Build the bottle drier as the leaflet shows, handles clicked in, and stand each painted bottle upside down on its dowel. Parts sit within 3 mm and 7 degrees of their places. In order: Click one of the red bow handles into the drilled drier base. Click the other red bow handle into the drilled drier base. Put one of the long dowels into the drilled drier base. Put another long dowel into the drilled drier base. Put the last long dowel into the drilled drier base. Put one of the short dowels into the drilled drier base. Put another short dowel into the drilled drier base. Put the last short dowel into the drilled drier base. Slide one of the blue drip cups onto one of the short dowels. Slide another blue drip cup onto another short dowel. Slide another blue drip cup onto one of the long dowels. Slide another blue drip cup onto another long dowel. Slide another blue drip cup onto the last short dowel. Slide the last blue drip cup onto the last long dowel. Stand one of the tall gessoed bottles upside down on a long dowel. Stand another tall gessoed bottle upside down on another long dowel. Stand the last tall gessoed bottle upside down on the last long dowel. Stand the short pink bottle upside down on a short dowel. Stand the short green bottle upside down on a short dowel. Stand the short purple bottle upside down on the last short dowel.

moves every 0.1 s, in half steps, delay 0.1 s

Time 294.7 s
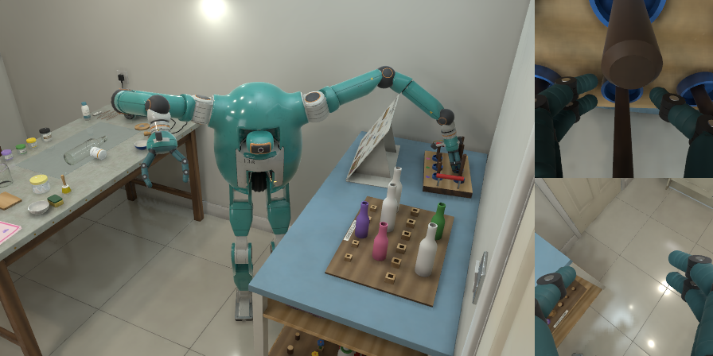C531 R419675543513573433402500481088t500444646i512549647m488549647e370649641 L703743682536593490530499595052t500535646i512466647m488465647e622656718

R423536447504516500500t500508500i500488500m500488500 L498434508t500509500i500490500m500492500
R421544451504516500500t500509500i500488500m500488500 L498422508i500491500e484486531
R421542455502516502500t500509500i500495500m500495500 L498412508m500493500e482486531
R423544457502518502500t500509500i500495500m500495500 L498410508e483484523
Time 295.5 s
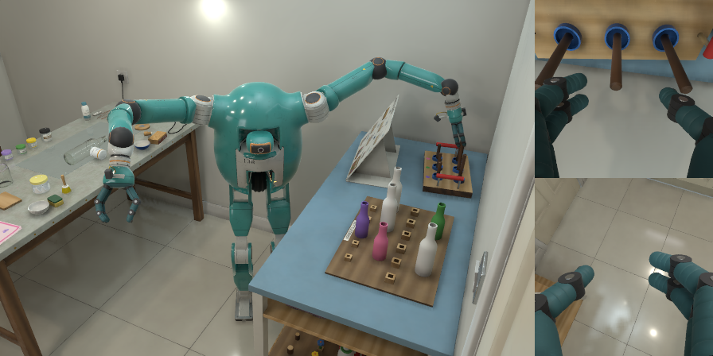C531 R387692524498577436400501504054t500462646i512532647m488532647e373657633 L702712685536593489533498594070t500544646i512457647m488456647e616649727

R456522473500508502500t500502500 L476450474514556501500
R469514480500506500500t500500501 L468450462516562499500
R483506489 L459454451516564497500e500500502
R494502496t500501500 L451460445514564497500
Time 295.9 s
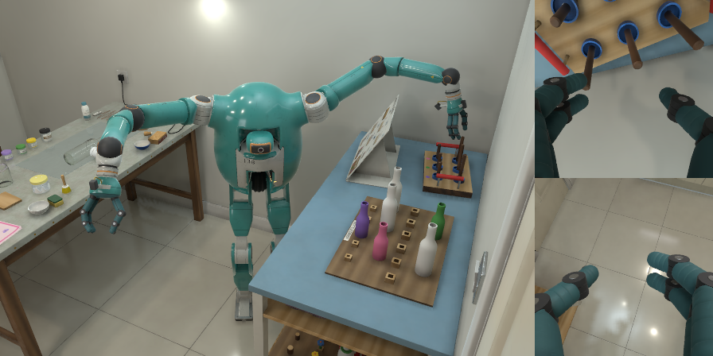C531 R376697517494577436401501511047t500466646i512531647m488531647e377661629 L695699679530594485572488569070t500544646i512457646m488456647e615648728

Ri500501500m500501500 L448462441514564497500
L444466434514566497500
L440468430512564497500
R500500500 L434470428512564497500
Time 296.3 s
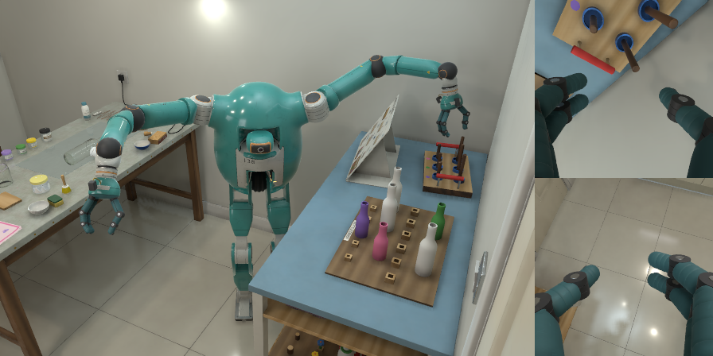C531 R376697517493577436401500511047t500467646i512531647m488531647e377661628 L683691665525595481595480525070t500544646i512457646m488456647e615647727

L432474428510566495500e511506483
L430476428508566495500e513510479
L428478427506564494500
L426482427506564494500
